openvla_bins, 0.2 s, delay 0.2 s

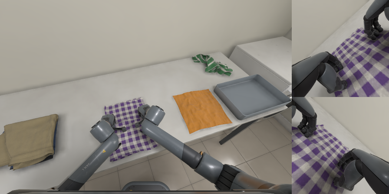R -15 129 775, -1 62 79, -39 -73 57, 36, tips 17 22 123, 26 74 124, 6 74 124, -15 75 121. L -191 173 739, -1 61 79, 22 77 -60, 36, tips 17 -21 123, 26 -74 125, 6 -75 124, -15 -74 121. Base. Head 0 52. Camera 1504, 0 -62 -78

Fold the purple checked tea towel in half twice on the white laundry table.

128 128 128 128 128 128 89 128 135 127 128 124 128 128 127 127 129 124 128 128 128 128 128 128 128 87 128 122 128 128 130 128 128 128 128 128 131 128 128 128 128 128 128
